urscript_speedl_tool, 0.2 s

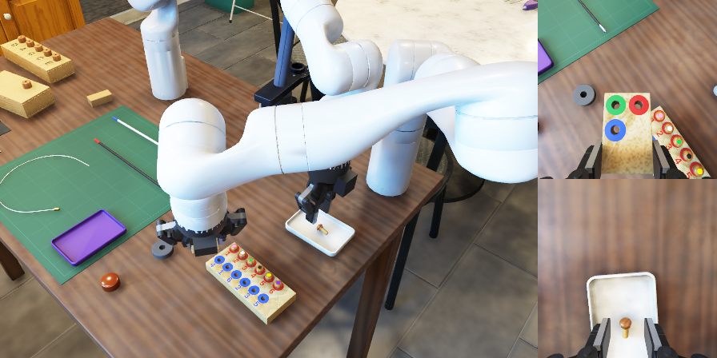R 97 647 633, -5 100 5, 70 0 71, 34. L -106 592 510, -8 91 40, 98 0 20, 44. Camera 1507, 0 67 74, 100 0 0

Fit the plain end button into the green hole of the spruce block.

speedl(in_tool([-0.006, -0.009, 0.039, 0.00, 0.00, 0.00]), a=5) # right
rq_move(155) # right
speedl(in_tool([0.000, 0.000, 0.000, 0.00, 0.00, 0.00]), a=5) # left
rq_move(153) # left
